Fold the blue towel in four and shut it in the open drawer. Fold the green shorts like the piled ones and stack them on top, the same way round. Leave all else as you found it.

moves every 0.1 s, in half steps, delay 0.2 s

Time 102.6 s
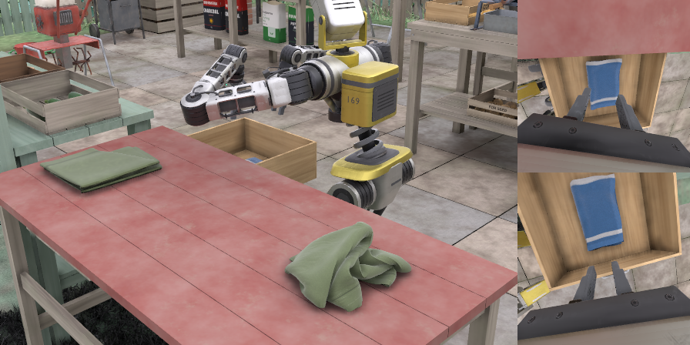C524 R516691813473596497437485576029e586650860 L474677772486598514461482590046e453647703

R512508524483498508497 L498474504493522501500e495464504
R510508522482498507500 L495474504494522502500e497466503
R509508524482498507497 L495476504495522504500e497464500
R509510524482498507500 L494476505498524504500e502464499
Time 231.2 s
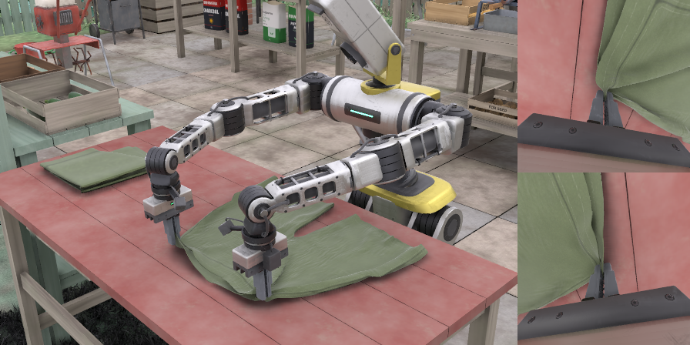C524 R444699591505600504425506435004e479641650 L498699529504600504575494565004e560636557

R495504497 L496504498
hold
hold
hold
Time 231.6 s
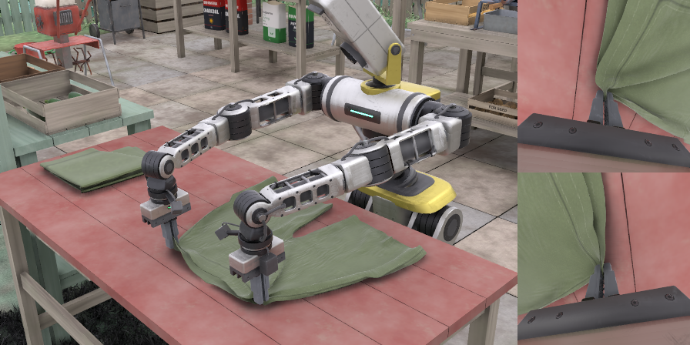C524 R443700590506600504425507435004e483642646 L497700529505600505576493565004e557638561

R497498497498500501505 L499500496500500500510
R495498497498500504514 L495500494498500501514
R492500496498500504500 L493502495497498503500
R491500495497500503511 L494500492495498504510
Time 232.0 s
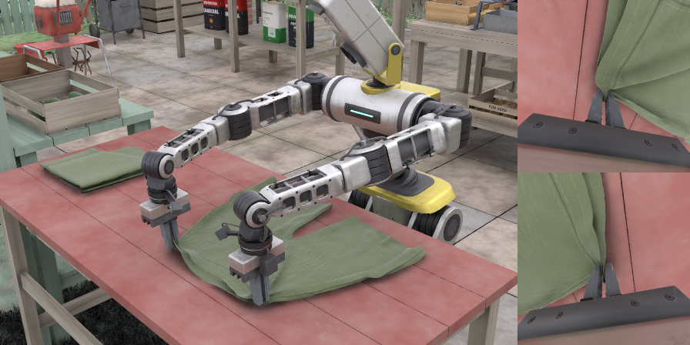C524 R442700590504600504425505434018e482641646 L496700528504600504576494565018e555639563

R492500491497500503500 L494498489495500504500
R492500493497500505507 L492498491495500504507
R492500493497500505500 L493500495
R492500496497500503500 L493500495497500503500
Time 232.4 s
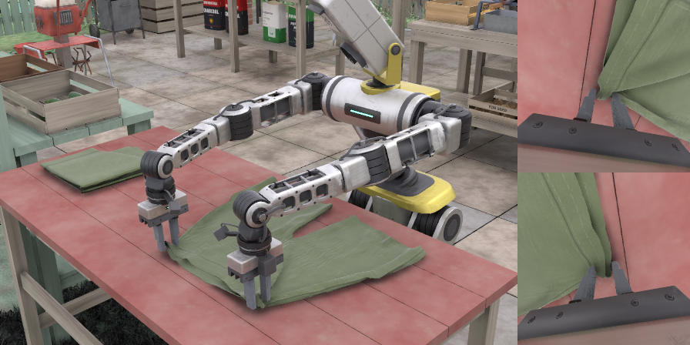C524 R441700588501600501425502434036e483641645 L495700526502600501575498566035e556639563

R494498492495500504500 L492500493497500505500
R490496490495500507500 L491498489495500507500
R486496489493500508500 L487496487493500508500
R484496487492500509500 L483496488492500509500
